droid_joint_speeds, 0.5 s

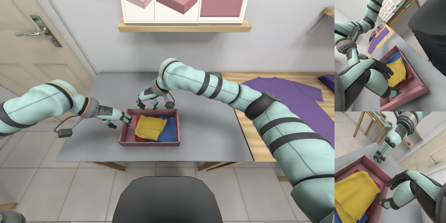R joints 77 29 -55 102 95 -80 22, 452 80 888, 1 0 -100, 14 99 1, 35, tips 13 15 105, 18 63 105, 3 63 105. L joints 39 77 -26 135 114 -72 1, 369 181 886, 0 0 -100, -20 98 0, 35, tips 13 -16 104, 17 -63 105, 3 -63 105. Torso joints 178. Base. Head 0 45. Camera 181 1 1280, 54 0 -84, 0 -100 0

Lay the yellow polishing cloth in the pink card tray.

[-0.02, 0.10, 0.02, 0.09, 0.03, -0.02, 0.05, 0.57, 0.000, 0.000, 0.000, 0.000, 0.000, 0.000, 0.000, 0.000, 0.000, -0.13, 0.14, 0.13, 0.03, 0.04, 0.09, -0.04, 0.57, 0.000, 0.000, 0.000, 0.000, 0.000, 0.000, 0.000, 0.000, 0.000, 0.000, 0.000, 0.000, 0.000, 0.00, 0.00]
